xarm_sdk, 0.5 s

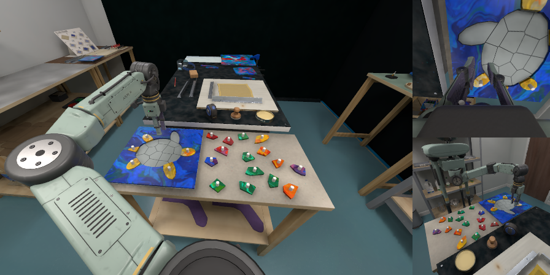R 747 264 73, 0 0 -100, -99 -11 -1, 26. Base. Camera 239 7 494, 74 6 -67, 9 -100 0
arm.set_servo_cartesian([747.2, 263.7, 72.9, -179.7, 0.1, -83.7])
arm.set_gripper_position(187)
base.move(0.0, 0.0, 0.0)

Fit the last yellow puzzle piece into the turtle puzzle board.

arm.set_servo_cartesian([763.3, 107.8, 74.0, -179.7, -0.1, -83.7])
